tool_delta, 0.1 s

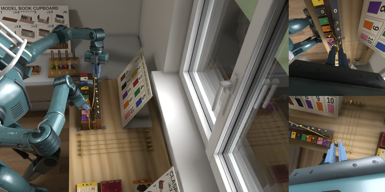R -175 1100 1045, 37 89 25, 55 0 -84, 10. L -154 1104 1272, -1 94 -35, 98 -7 -21, 10. Base. Camera 1349, 6 69 72, 100 -8 0

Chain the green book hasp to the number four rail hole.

R511494506500502499490 L518478489503492491490
